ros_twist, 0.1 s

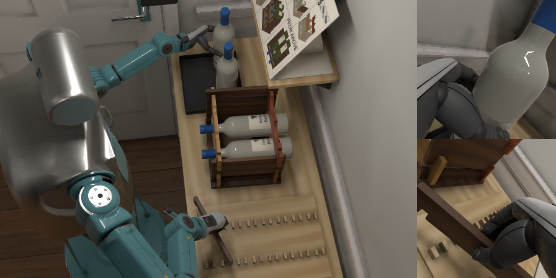R 327 -281 104, 2 -1 -100, 99 12 2, 7, tips 15 36 124, 24 58 125, 6 58 125. L 610 326 156, 72 -56 -41, -62 -79 0, 68, tips 13 -6 125, 19 -89 125, 3 -89 125. Base. Camera 130 -742 1671, 17 43 -89, 93 -37 0

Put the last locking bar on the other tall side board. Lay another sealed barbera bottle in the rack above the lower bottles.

right_twist: {linear: {x: 0.048, y: 0.049, z: 0.106}, angular: {x: -0.01, y: 0.01, z: 0.67}}
right_gripper: {position: 0.000}
right_thumb: {thumb_x: 0.000, thumb_y: 0.000, thumb_z: 0.000}
right_index: {index_x: 0.000, index_y: 0.000, index_z: 0.000}
right_middle: {middle_x: 0.000, middle_y: 0.000, middle_z: 0.000}
left_twist: {linear: {x: 0.000, y: 0.000, z: 0.000}, angular: {x: 0.00, y: 0.00, z: 0.00}}
left_gripper: {position: 0.053}
left_thumb: {thumb_x: 0.000, thumb_y: 0.000, thumb_z: 0.000}
left_index: {index_x: 0.000, index_y: 0.000, index_z: 0.000}
left_middle: {middle_x: 0.000, middle_y: 0.000, middle_z: 0.000}
cmd_vel: {linear: {x: 0.000, y: 0.000}, angular: {z: 0.00}}
